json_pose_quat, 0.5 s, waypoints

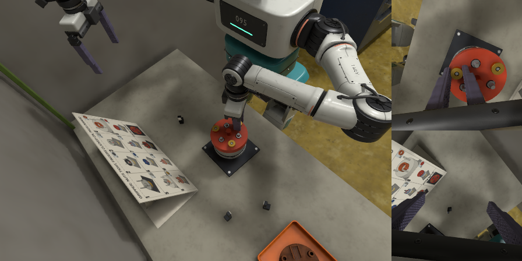R 541 -225 362, 0 0 -100, -82 -58 0, 128. L 349 177 148, 0 0 -100, 88 48 0, 24. Base. Camera 654 481 866, -22 -47 -86, -74 65 -16
{"right": {"position": [0.541, -0.225, 0.362], "rotation": [0.000, -0.888, 0.461, 0.001], "gripper": 0.128}, "left": {"position": [0.349, 0.177, 0.148], "rotation": [0.000, -0.508, -0.861, 0.001], "gripper": 0.024}, "base": [0.000, 0.000, 0.000]}

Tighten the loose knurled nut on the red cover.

{"left": {"rotation": [0.000, -0.513, -0.858, 0.000], "gripper": 0.037}}
